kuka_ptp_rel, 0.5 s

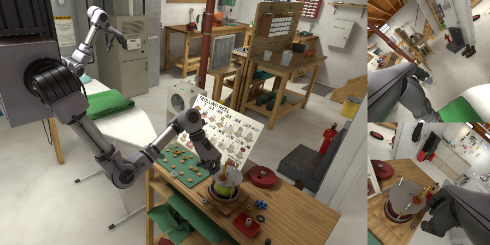R joints 15 19 101 -18 -107 70, 464 -477 160, 0 0 -100, 15 -99 0, 22, tips 15 28 124, 22 65 125, 5 66 125, -11 40 66, -27 38 60. L joints 53 27 97 28 -112 3, 593 425 415, 0 0 -100, -100 0 0, 96, tips 15 12 123, 26 -105 124, 5 -106 125, -16 -106 122, -40 -102 103. Torso joints 803. Base. Camera -152 -919 805, 62 60 -51, 73 -68 7

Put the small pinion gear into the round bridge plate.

R: PTP_REL {A1 -0.72, A2 -0.47, A3 -10.09, A4 -1.22, A5 0.56, A6 16.15}
R: GRIP(22.6)
